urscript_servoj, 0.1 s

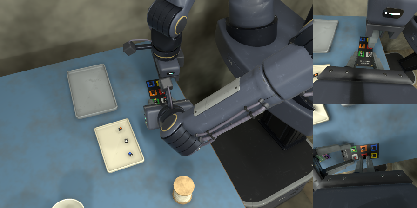R joints -45 43 -28 102 0 46 39, 433 -48 826, 0 0 -100, -28 -96 0, 9. L joints -3 52 0 91 40 59 51, 464 -6 816, -23 -79 -57, -96 28 0, 42. Torso joints 423. Camera 736 463 1511, -30 -53 -79, -88 47 1
servoj([-0.7932, 0.7449, -0.4943, 1.7841, 0.0012, 0.8102, 0.6721]) # right
rq_move(234) # right
servoj([-0.0448, 0.9026, -0.0031, 1.5890, 0.7067, 1.0270, 0.8840]) # left
rq_move(158) # left
set_torso([0.423])

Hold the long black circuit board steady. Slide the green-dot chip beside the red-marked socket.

servoj([-0.8269, 0.7181, -0.5004, 1.8246, -0.0042, 0.8055, 0.6957]) # right
rq_move(255) # right
servoj([-0.0507, 0.9131, -0.0119, 1.5930, 0.6963, 1.0060, 0.8842]) # left
set_torso([0.422])
